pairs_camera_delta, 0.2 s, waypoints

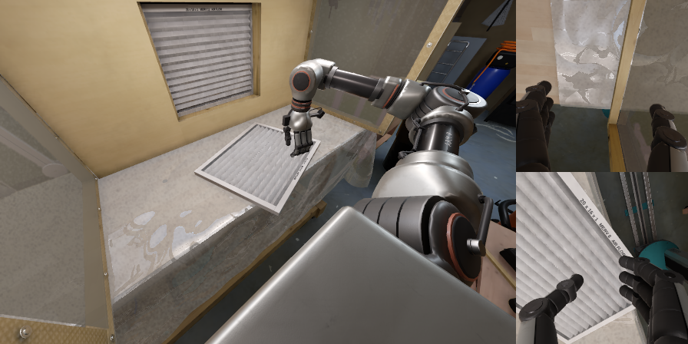R 132 -93 640, 0 72 69, 42 63 -65, 48, tips 0 -35 145, 23 31 146, 0 31 146, -23 31 146. L -541 67 288, 0 72 70, 77 -45 46, 126, tips 0 76 145, 23 -74 147, 0 -74 147, -23 -74 147. Camera 519, 0 -72 -70

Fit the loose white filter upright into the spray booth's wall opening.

R: position x=+22 y=+19 z=+22 rotation rx=+0.0 ry=-7.5 rz=-7.3 grip=+2 thumb thumb_x=+0 thumb_y=+0 thumb_z=+0 index index_x=+0 index_y=+2 index_z=+0 middle middle_x=+0 middle_y=+2 middle_z=+0 ring ring_x=+0 ring_y=+2 ring_z=+0
